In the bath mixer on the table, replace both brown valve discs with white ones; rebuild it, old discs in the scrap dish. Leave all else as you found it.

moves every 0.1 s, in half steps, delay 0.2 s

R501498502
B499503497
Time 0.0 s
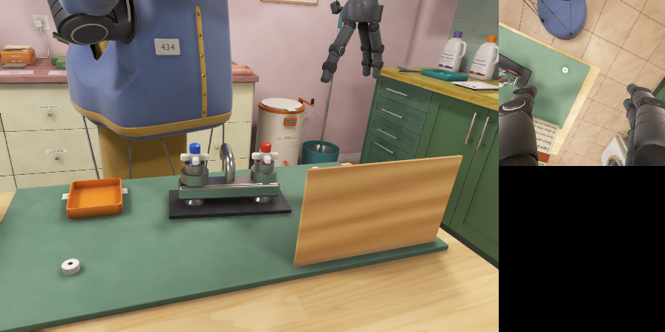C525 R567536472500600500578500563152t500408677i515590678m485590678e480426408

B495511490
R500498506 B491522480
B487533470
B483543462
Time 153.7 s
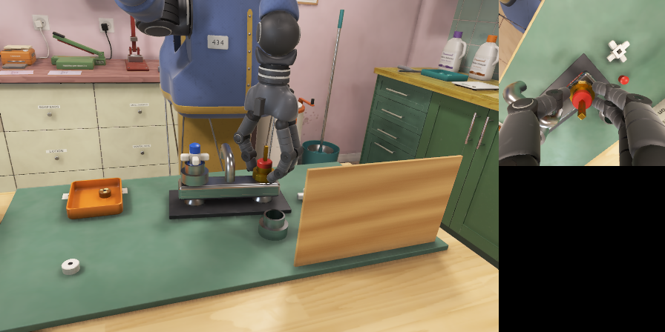C525 R515579418499600501582501443037t500469676i515527678m485529678e414457432

hold
R501498504500500500500
hold
hold
hold
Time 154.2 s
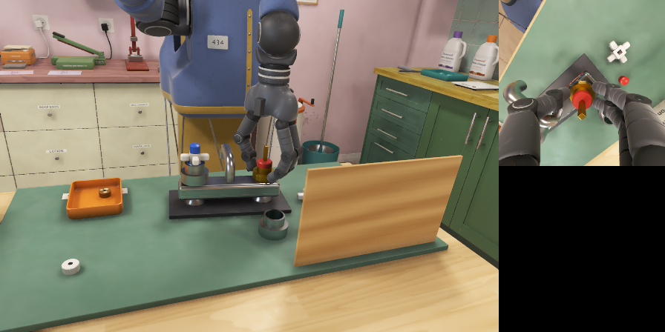C525 R515579418499600501583501444037t500469676i515527678m485529678e414457432

R501498504500500500500
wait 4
Rt500511497i500493498m500490497
Rt500501500i500499500m500499500
Rt500499500i500501500m500501500
Rt500498500i500502500m500502500
Rt500497500i500503500m500503500
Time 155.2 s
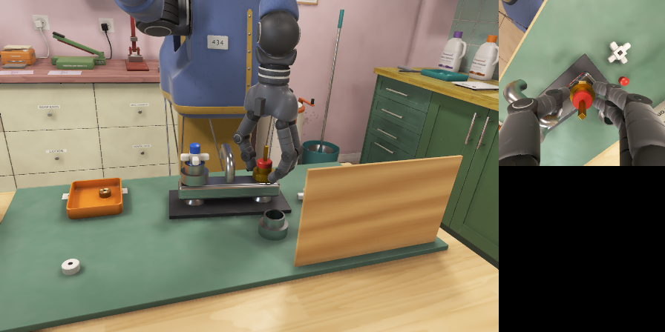C525 R515579418499600501583501445040t500467677i515528678m485531678e414457432

Rt500494500i500508500m500505500
Rt500496500i500509500m500505500
Ri500505500
Rm500501500
hold
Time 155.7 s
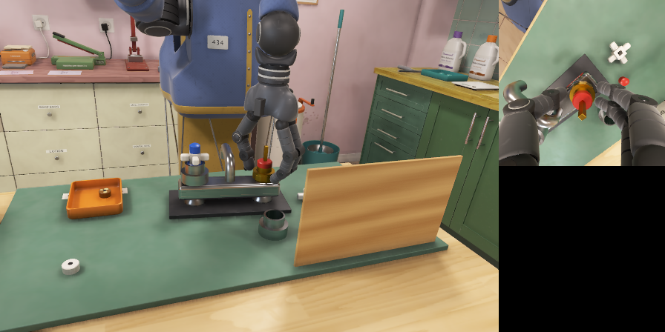C525 R515579418499600501583501444052t500462677i515536678m485536678e414458432

R501492502498504501500
R500480500497506499500
R502464499497504497500t500502500i500499500m500498500
R500444500t500505499i500497499m500496499
R501440497500492500500t500501500i500499500m500499500
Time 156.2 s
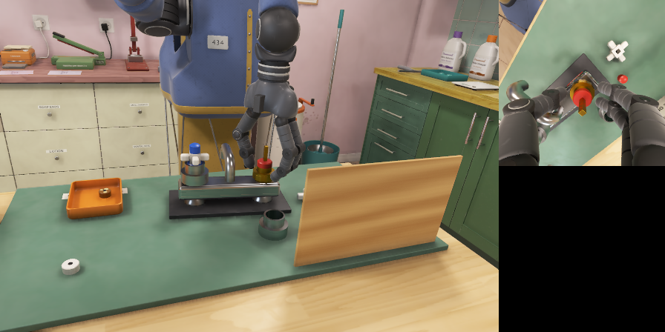C525 R515577418500600500581500442052t500462677i515537678m485537678e413457432

R504454488501476502500t500504499i500497499m500497499e505470513
R507474474500460500500t500501500i500500501m500499500e512478509
R507494468500446500500t500503500i500498500m500497500e512490504
R506506464497440499500t500499500m500500501e513498500
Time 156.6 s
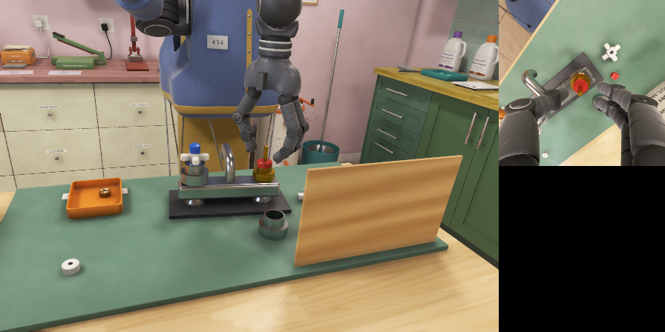C525 R515566415501600500588499452046t500466676i515535677m485534678e412451435

R506514464497436499500i500499500e514502497
R506516464499436498500e516502496
R507520466500436500500
R507520466499436498500
